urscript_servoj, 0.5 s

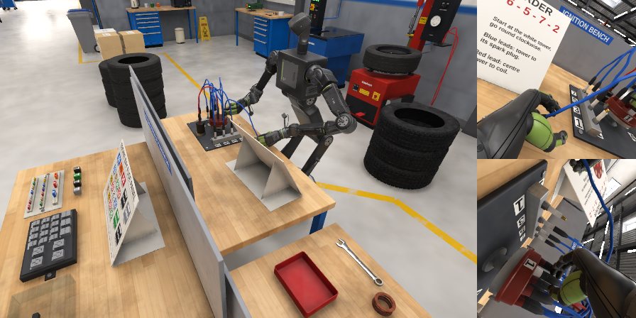R joints 13 27 -48 122 -37 -48 -25, 501 -92 980, 92 -38 -10, 39 92 2, 18, tips 15 30 124, 24 63 125, 7 63 125, -10 40 66, -21 39 59. L joints 16 64 -69 123 132 37 -7, 395 148 878, 41 -81 -43, -90 -44 -1, 36, tips 15 -21 124, 24 -72 125, 7 -72 126, -10 -41 66, -22 -39 60. Torso joints 457. Base. Camera 1115 1296 1708, -37 -72 -59, -89 46 0
servoj([0.2331, 0.4661, -0.8300, 2.1258, -0.6463, -0.8294, -0.4300]) # right
rq_move(207) # right
set_thumb([0.015, 0.030, 0.124]) # right
set_index([0.024, 0.063, 0.125]) # right
set_middle([0.007, 0.063, 0.125]) # right
set_ring([-0.010, 0.040, 0.066]) # right
set_little([-0.021, 0.039, 0.059]) # right
servoj([0.2824, 1.1255, -1.2090, 2.1547, 2.3059, 0.6538, -0.1173]) # left
rq_move(160) # left
set_thumb([0.015, -0.021, 0.124]) # left
set_index([0.024, -0.072, 0.125]) # left
set_middle([0.007, -0.072, 0.126]) # left
set_ring([-0.010, -0.041, 0.066]) # left
set_little([-0.022, -0.039, 0.060]) # left
set_torso([0.457])
set_base([0.000, 0.000, 0.0000])

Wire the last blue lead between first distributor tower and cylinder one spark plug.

servoj([0.2116, 0.4887, -0.8649, 2.2259, -0.5974, -0.8825, -0.4839]) # right
set_thumb([0.015, 0.030, 0.125]) # right
set_middle([0.007, 0.064, 0.125]) # right
set_little([-0.021, 0.039, 0.060]) # right
servoj([0.2480, 1.2186, -1.1804, 2.1697, 2.2313, 0.6220, -0.0320]) # left
rq_move(232) # left
set_thumb([0.016, -0.036, 0.122]) # left
set_index([0.023, -0.064, 0.124]) # left
set_middle([0.006, -0.064, 0.124]) # left
set_ring([-0.010, -0.041, 0.064]) # left
set_little([-0.021, -0.039, 0.058]) # left
